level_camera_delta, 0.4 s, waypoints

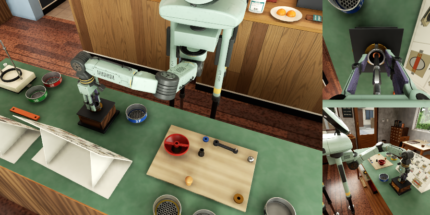R -343 897 859, 0 100 0, -40 0 -92, 45. Base. Camera 1812, -2 74 68, 100 2 0

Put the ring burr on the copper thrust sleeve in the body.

R500504500500500500510 B500500500
